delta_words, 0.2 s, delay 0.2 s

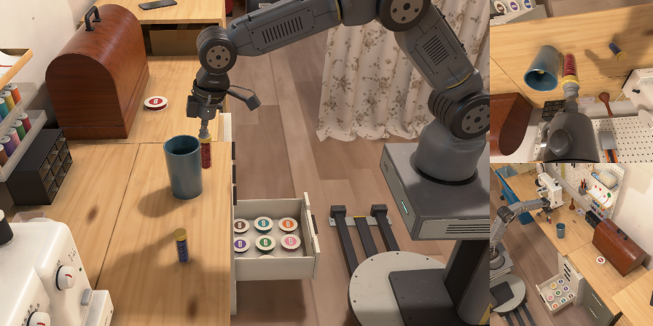R -97 503 768, -20 98 -2, 15 1 -99, 0. Base. Camera 1470, -1 60 80, 100 1 0

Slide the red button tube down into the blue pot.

R left 53 up 31 away 55 cw 7 tipright 1
